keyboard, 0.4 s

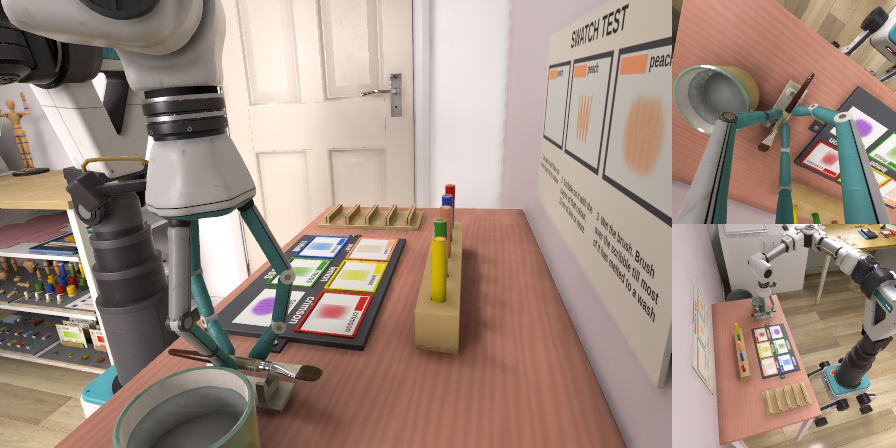R -111 225 316, 2 100 -1, 28 0 96, 18, tips 0 -8 199, 15 12 200, -15 11 200. Camera 1024, -2 31 95, 100 7 0

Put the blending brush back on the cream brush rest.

> f8 s1 k2 j1 x15
